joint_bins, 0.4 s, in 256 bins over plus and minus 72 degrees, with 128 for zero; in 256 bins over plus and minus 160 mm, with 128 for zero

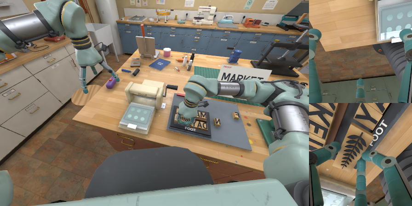R joints 82 46 -88 129 -133 111 67, 385 -189 75, 0 0 -100, -94 35 0, 30, tips 0 -48 147, 9 6 148, -8 6 148. L joints 111 37 -96 88 -114 120 -80, 531 217 264, 0 0 -100, 0 -100 0, 142, tips 0 82 147, 71 -41 147, -71 -41 147. Torso joints 388. Base. Camera 105 -7 560, 66 -6 -75, -9 -100 0

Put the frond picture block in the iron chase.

127 128 128 128 127 128 130 28 128 128 128 128 128 128 128 128 128 128 128 128 128 128 128 128 255 128 128 128 128 128 128 128 128 128 128 128 128 128
